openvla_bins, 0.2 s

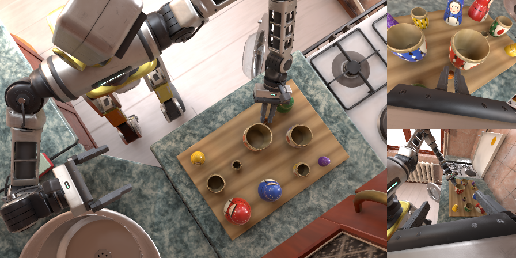R -186 93 709, 82 -39 42, 56 71 -43, 110. L 247 -35 1023, -4 80 60, -100 -6 1, 15. Base. Camera 1065, 0 -14 -99

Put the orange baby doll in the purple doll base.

128 128 128 128 128 128 255 128 128 127 128 128 128 27 128 128 128
